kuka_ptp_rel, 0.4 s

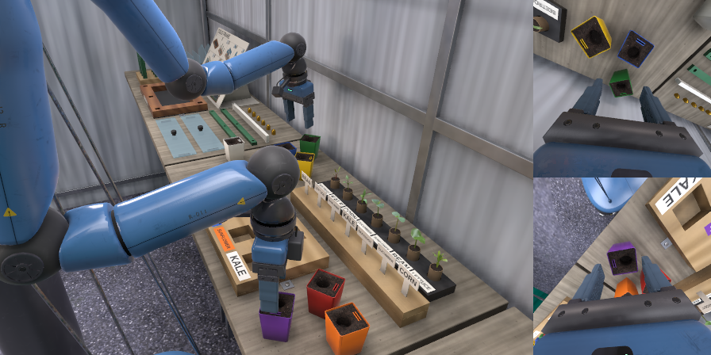R joints -7 -15 118 0 -102 32, 338 -184 959, 0 0 -100, 42 91 0, 67. L joints 22 23 79 -1 -93 6, 573 418 1002, 15 8 -99, -47 88 0, 67. Torso joints 845. Base. Camera 218 -656 1457, 20 84 -50, 97 -23 -1

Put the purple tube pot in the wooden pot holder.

L: PTP_REL {A1 -1.96, A2 4.43, A3 -16.11, A4 -8.32, A5 17.01, A6 24.36}
